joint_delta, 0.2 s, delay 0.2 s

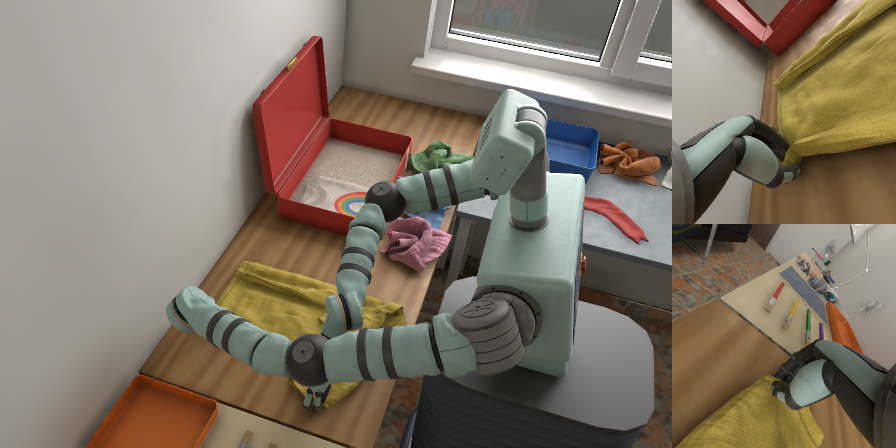R joints 91 3 -86 78 72 -51 40, 384 244 11, 0 0 -100, 21 98 0, 2, tips 14 35 101, 17 48 103, 4 51 103. L joints 76 33 -48 40 116 -72 -41, 685 157 13, 0 -1 -100, -38 92 -1, 15, tips 13 -26 104, 18 -53 105, 3 -54 105. Torso joints 153. Base. Camera 151 958 1171, 22 -71 -67, -94 -34 4

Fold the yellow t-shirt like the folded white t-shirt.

R497512499519492497509498t502519491i499485494m500491498 L502496498496497501500485t503471487i499519493m500510496 B500500500
